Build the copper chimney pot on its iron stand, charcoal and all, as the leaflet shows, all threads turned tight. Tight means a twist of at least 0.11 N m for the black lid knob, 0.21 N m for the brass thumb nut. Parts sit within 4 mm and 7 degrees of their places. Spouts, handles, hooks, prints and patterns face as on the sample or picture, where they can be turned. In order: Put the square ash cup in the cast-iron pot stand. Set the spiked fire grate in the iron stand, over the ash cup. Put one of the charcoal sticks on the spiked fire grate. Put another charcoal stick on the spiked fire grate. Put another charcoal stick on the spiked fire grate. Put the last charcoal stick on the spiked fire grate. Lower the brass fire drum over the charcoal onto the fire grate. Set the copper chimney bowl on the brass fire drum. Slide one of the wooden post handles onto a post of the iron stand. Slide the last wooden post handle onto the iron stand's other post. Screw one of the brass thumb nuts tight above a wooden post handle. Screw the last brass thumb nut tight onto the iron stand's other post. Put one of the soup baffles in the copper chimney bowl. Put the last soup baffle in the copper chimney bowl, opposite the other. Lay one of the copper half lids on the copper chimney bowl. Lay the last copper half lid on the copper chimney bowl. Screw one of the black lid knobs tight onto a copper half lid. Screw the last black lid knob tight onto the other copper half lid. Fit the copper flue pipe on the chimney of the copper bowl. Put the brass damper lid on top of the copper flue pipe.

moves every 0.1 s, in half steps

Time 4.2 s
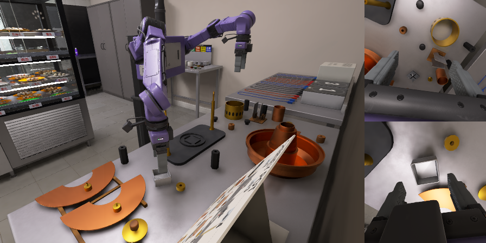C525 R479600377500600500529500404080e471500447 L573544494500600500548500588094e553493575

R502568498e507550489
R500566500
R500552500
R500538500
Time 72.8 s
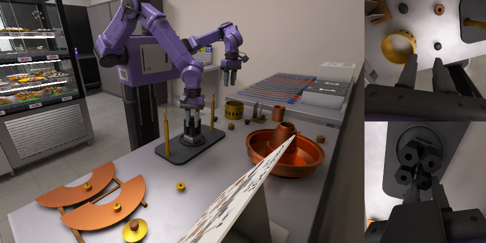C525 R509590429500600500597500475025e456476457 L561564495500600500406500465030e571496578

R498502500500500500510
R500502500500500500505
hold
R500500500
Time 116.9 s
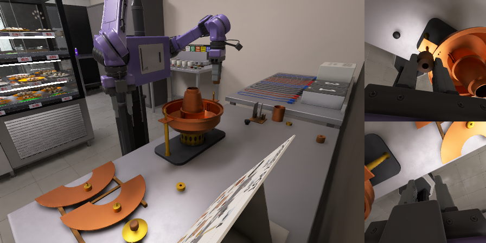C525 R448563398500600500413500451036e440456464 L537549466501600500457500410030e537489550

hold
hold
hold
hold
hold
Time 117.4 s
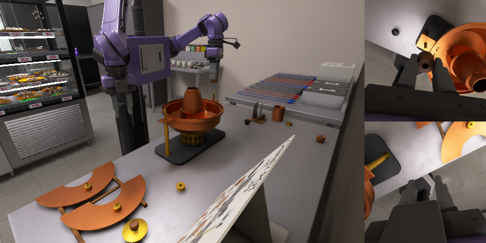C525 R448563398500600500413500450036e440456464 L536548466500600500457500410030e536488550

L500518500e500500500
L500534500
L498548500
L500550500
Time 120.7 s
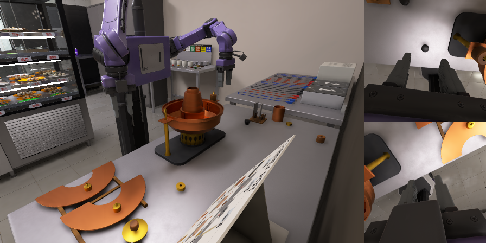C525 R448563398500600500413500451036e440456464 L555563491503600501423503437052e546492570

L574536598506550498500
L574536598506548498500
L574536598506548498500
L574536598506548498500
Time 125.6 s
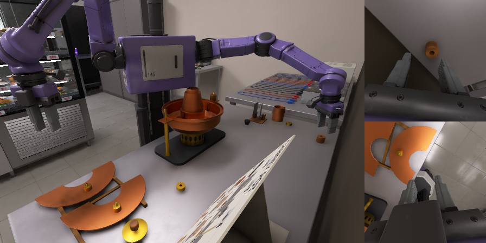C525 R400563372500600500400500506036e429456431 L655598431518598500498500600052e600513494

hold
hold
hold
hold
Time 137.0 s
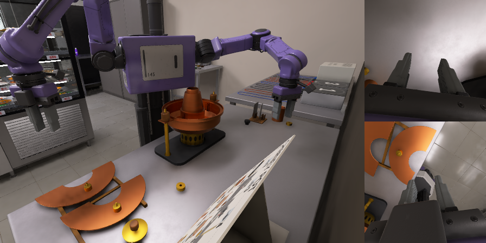C525 R400563372500600500400500506036e429456431 L605583429502600500404502472050e600509511

L610534519500452502500
L596528516500460502500
L573522512500468502500
L545512506
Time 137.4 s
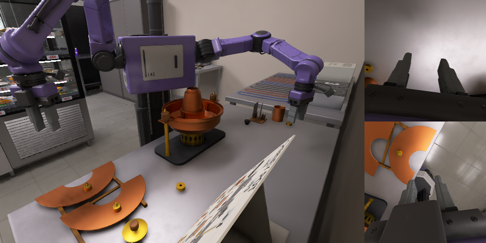C525 R400563372500600500400500506036e429456431 L621588432500600500413500450050e601511510

hold
hold
hold
L500500500
hold
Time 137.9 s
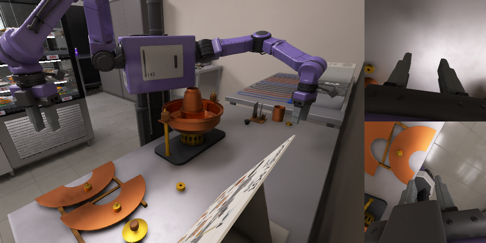C525 R400563372500600500400500506036e429456431 L624588432500600500415500447050e601511510

B498500505
B493500517
B486500535
R502496504 L503500508 B479499549
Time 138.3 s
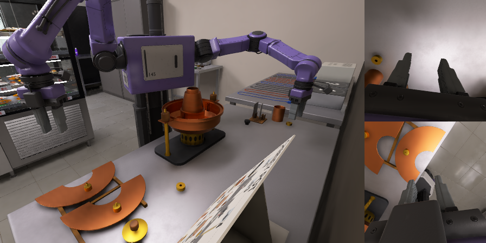C525 R409564370500600500400500498036e432456432 L627589448500600500420500441050e599511520

L503498510498498500500 B474499557
R502496504 L501498508 B472499558
B474499555
B478500548
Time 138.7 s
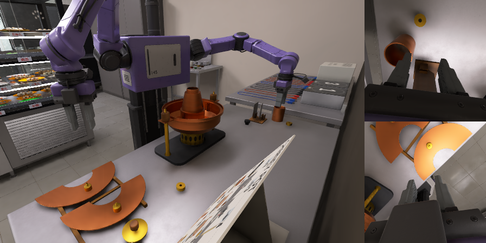C525 R428563373500600500402500480036e440456437 L628588489500600499432499426050e588511554

B484500535
R500504496 B492500519
hold
R498504496 L501502492
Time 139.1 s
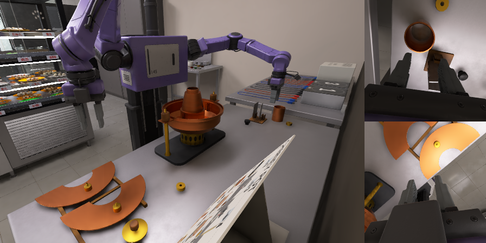C525 R432563374500600500403500476036e442456439 L627588499500600499435499424050e582511566

hold
L500500498
hold
hold
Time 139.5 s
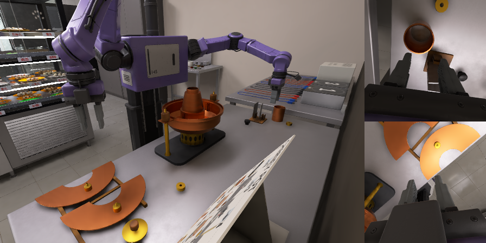C525 R432563374500600500403500476036e442456439 L628589499500600500436500423050e582511566

hold
hold
hold
hold
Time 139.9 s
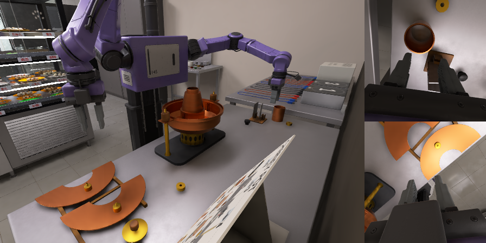C525 R433563373500600500403500476036e442456439 L628589499500600500436500423050e582511566

L502500498
L513502485
L527502466
L549504440
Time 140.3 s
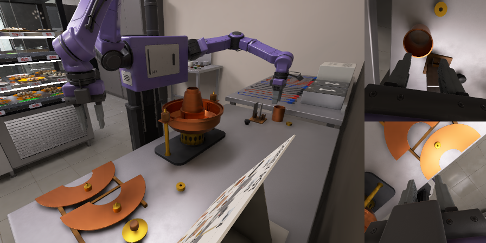C525 R433563373500600500403500476036e442456439 L630589496500600500436500423050e583510563

L564510420500502500500
L571526412
L567542414
L549554436
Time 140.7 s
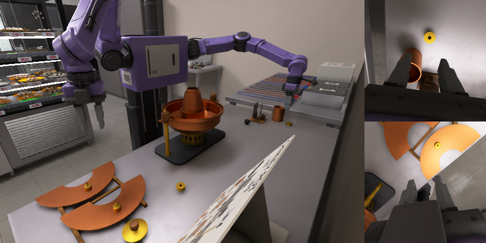C525 R433563373500600500403500476036e442456439 L641593483499600500435500424050e586511543

L529556459
L513540483
L505522494
hold
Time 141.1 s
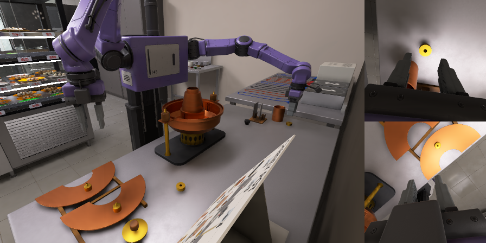C525 R433563373500600500403500476036e442456439 L644599479500600500435500424050e586517534

hold
hold
L500508500500508500500
L500516502500516500500
L500526500500526500500
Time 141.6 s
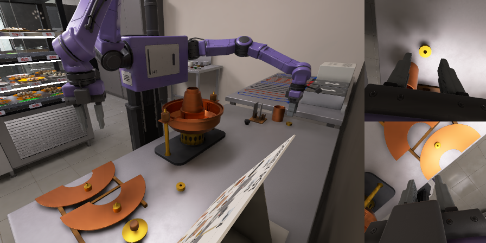C525 R433563373500600500403500476036e442456439 L644600479500600500433500426050e586517533

L500532500500530500500
L500536498500532500500
L500540500500530500500
L500546500500522500500
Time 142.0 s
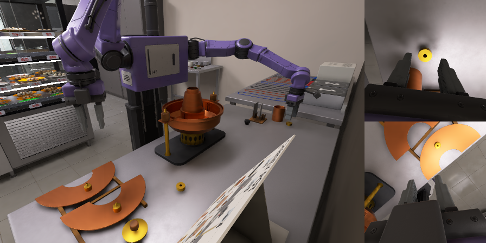C525 R433563373500600500403500476036e442456439 L644606479500600500421500439050e586521532

L500552500500514498500
L500548500
L500536500
L500520500500500500500
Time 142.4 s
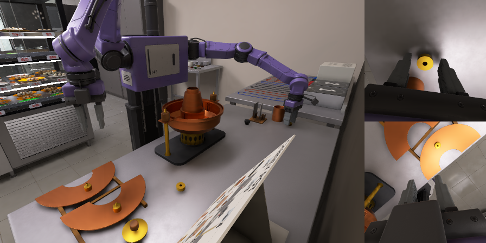C525 R433563373500600500403500476036e442456439 L644614479500600500417500444050e585525530

hold
L500502500
hold
hold
L500500500500500500460
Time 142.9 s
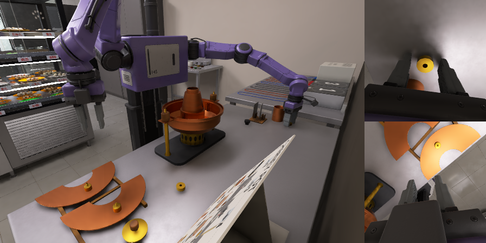C525 R433563373500600500403500476036e442456439 L644615479500600500418500443050e585526529

L500500500500500500460
L500500500500500500460
L500500500500500500490
L498484500500500500490
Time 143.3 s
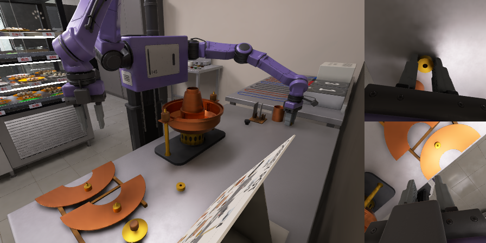C525 R433563373500600500403500476036e442456439 L644615479500600500418500443029e585526529

L494458499500498500490
L478428498500490500500
L455406496500478500500
L431402492500466500500
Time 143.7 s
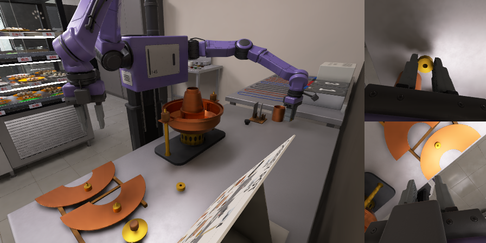C525 R433563373500600500403500476036e442456439 L641606478500600500420500440029e586519534

L413412489500458500500
L403430488500454502500
L401444488500452502500
L399450488500452502500
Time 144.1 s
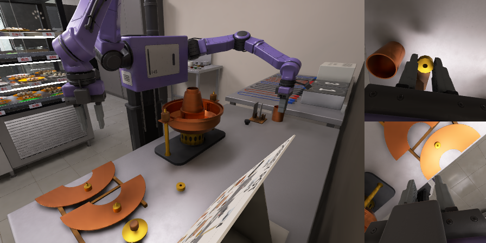C525 R433563373500600500403500476036e442456439 L627593477501600499437500422029e586510545

L399452488502452502500
L399454488502450502500
L399454486500450502500
L399454486500450502500
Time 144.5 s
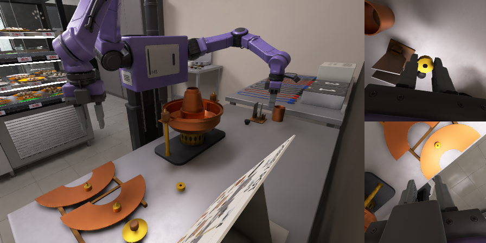C525 R433563373500600500403500476036e442456439 L611586475500600500460500408029e585505551

L401454486500452500500
L401454488500452500500
L401454488500452500500
L399454488500452502500
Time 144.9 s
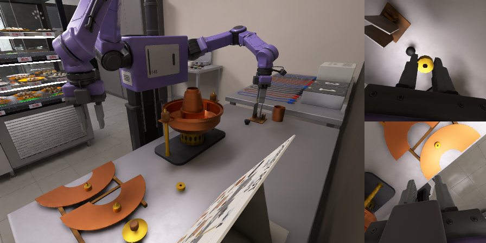C525 R433563373500600500403500476036e442456439 L594578473501600500487500401029e583502554

L401454486500452502500
L401454486500450502500
L401454486500450502500
L401454488500452502500
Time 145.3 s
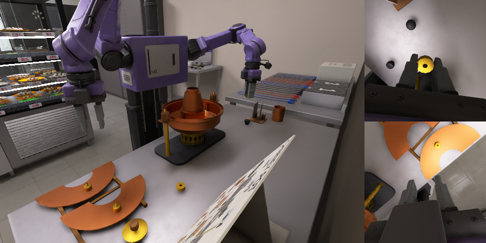C525 R433563373500600500403500476036e442456439 L578571471500600500514500401029e583499553

L401454488500452500500
L401454488500452500500
L399454486500452500500
L401454486500452502500
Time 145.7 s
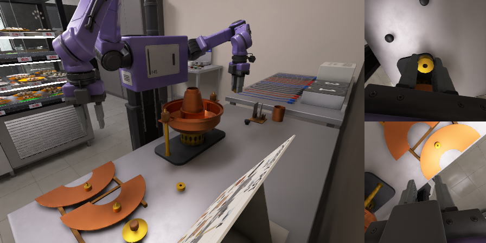C525 R433563373500600500403500476036e442456439 L562563469501600500540499408029e582495549

L401454486500452502500
L401454488500450502500
L403454488500452502500
L411458489500456502500
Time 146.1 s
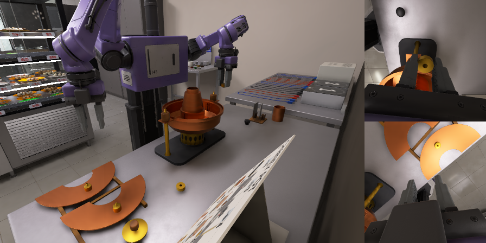C525 R433563373500600500403500476036e442456439 L546556467501600500563500423029e580490543

L427466490500464502500
L449478494500476502500
L474488496500486500500
hold
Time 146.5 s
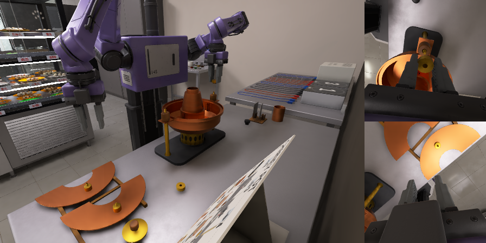C525 R433563373500600500403500476036e442456439 L536552466500600500575500434029e578487538

hold
hold
hold
L500518500
L500536500
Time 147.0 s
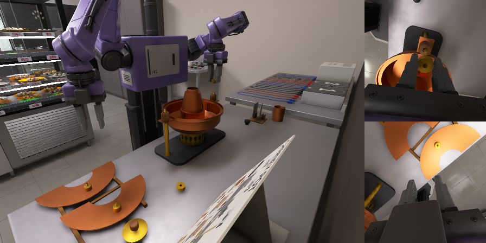C525 R433563373500600500403500476036e442456439 L536552465501600500576500435029e578487537

L500550500
L500548500
L500538500
L500526500
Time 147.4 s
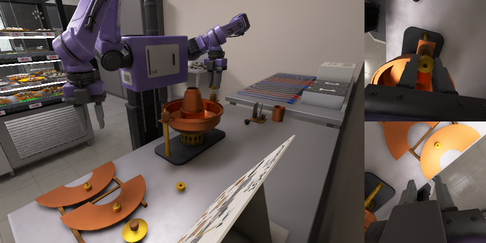C525 R433563373500600500403500476036e442456439 L536559465500600500576500435029e579489536

L500518502
L500514502
hold
L500504500
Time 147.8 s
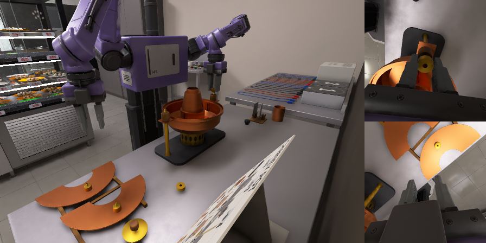C525 R433563373500600500403500476036e442456439 L536562466500600500576500435029e580490535

hold
hold
L500504500
L500506500
L500510500
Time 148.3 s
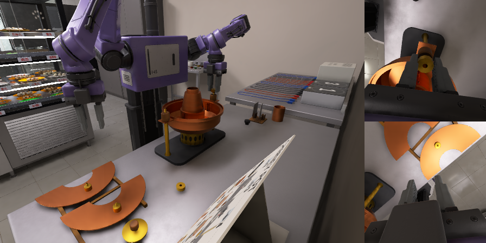C525 R433563373500600500403500476036e442456439 L536563466500600500576500435029e580491535

L500510500500504502500
L500508500500514502500
L498504500500532500500
L500504500500568500500
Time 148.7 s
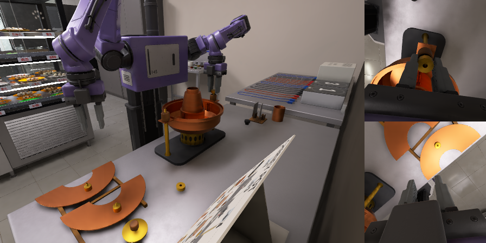C525 R433563373500600500403500476036e442456439 L536564465500600500572500430028e580491535

L500504500500602500500
L500502500500626500500
L500502500500638500500
L498502500500642500500
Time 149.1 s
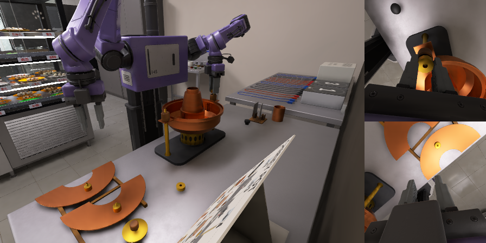C525 R433563373500600500403500476036e442456439 L536564465500600500518500402027e579490535

L498502502500644500500
L498502502500644500500
L498502502500644500500
L498502502500642500500
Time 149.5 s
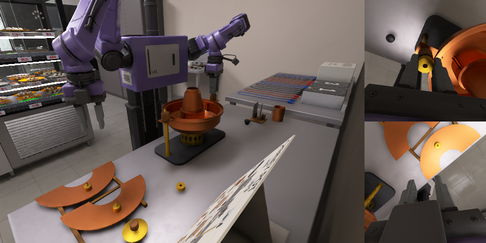C525 R433563373500600500403500476036e442456439 L536564465500600500442500418027e579489535

L498502502500642500500
L500502502500642500500
L500502502500644500500
L500502502500644500500
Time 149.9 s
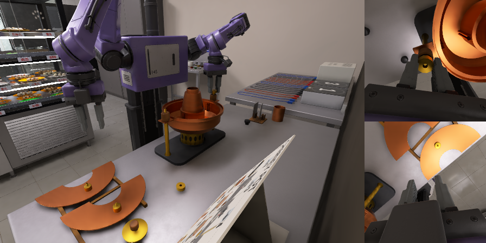C525 R433563373500600500403500476036e442456439 L536564465500600500401500484027e579489535

L500502502500644500500
L500502502500642500500
L500502502500642500500
L500502502500642500500
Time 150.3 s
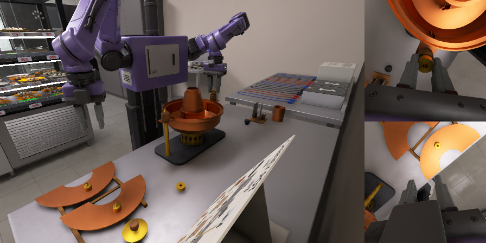C525 R433563373500600500403500476036e442456439 L536564465500600500420500559027e578488535

L500502502500642500500
L500502502500642500500
L500502502500642500500
L500502502500642500500
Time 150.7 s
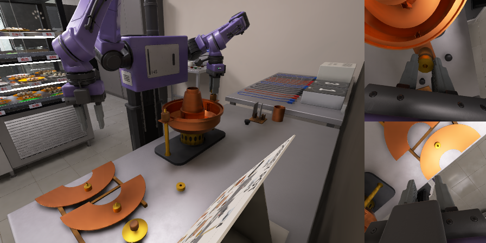C525 R433563373500600500403500476036e442456439 L536564465500600500486500599027e578487535

L500502502500642500500
L500502502500642500500
L500500502500642500500
L500500502500640500500
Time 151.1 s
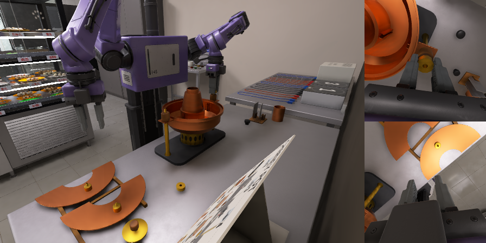C525 R433563373500600500403500476036e442456439 L536564465500600500561500579027e578487535

L500500500500636500500
L500500500500610500500
L500500500500580500500
L500500500500544500500
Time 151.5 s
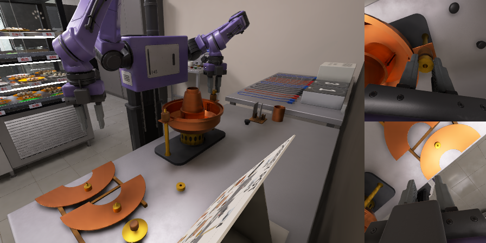C525 R433563373500600500403500476036e442456439 L536564466500600500597500526027e577486535

hold
hold
L500500500500502500500
hold
hold
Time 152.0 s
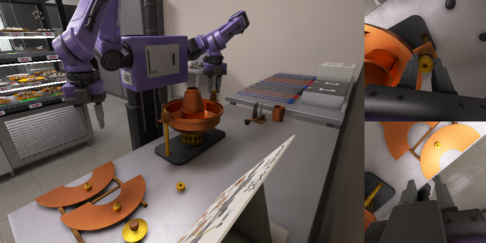C525 R433563373500600500403500476036e442456439 L536564466500600500599500517027e577486535

L500500500500488500500
L500500500500468500513
L500500500500430500500
L500500500500396500500
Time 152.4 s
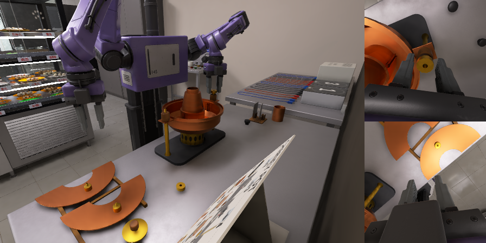C525 R433563373500600500403500476036e442456439 L536564465500600500595500531040e577486535

L500500500500372500500
L500500500500360500500
L500500500500356500500
L500500500500356500500
